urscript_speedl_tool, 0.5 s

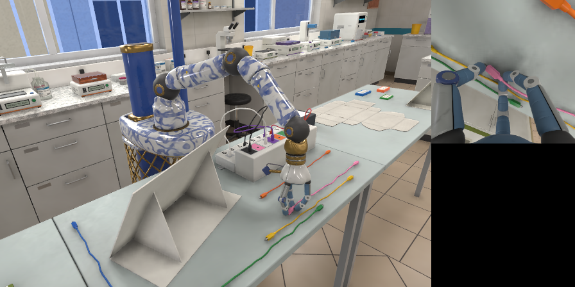R 228 575 728, 0 98 -18, 76 12 64, 24, tips 0 -43 147, 7 4 146, -8 4 147. Base. Camera 593, -2 42 91, 100 4 0

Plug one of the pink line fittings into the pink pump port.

speedl(in_tool([-0.002, 0.007, -0.023, 1.12, -0.01, 0.00]), a=5)
rq_move(213)
set_thumb([0.000, 0.000, 0.000])
set_index([0.000, 0.000, 0.000])
set_middle([0.000, 0.000, 0.000])
set_base([0.000, 0.000, 0.000])
